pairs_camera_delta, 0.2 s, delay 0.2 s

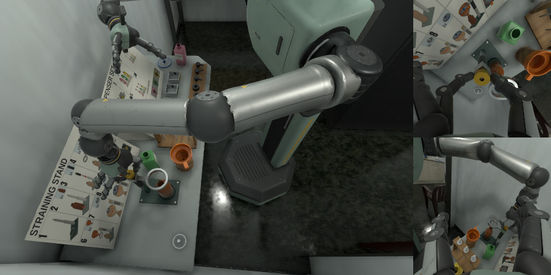R -206 -243 705, 54 78 -32, -79 34 -51, 126, tips 0 -75 145, 23 74 147, 0 74 147, -23 74 147. L -261 122 770, 5 48 88, 78 -57 27, 27, tips 0 23 145, 23 -102 129, 0 -22 147, -23 -102 129. Base. Camera 1794, -6 -47 -88

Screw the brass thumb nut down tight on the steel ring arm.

R: position x=+0 y=+0 z=+0 rotation rx=+0.0 ry=-0.1 rz=+0.0 | L: position x=-1 y=+1 z=+0 rotation rx=+2.3 ry=+24.7 rz=+45.0 grip=-19 thumb thumb_x=+0 thumb_y=-21 thumb_z=-9 index index_x=+0 index_y=+7 index_z=+6 middle middle_x=+0 middle_y=+33 middle_z=-16 ring ring_x=+0 ring_y=+8 ring_z=+6 | base forward=+0 left=+0 turn_left=+0.0
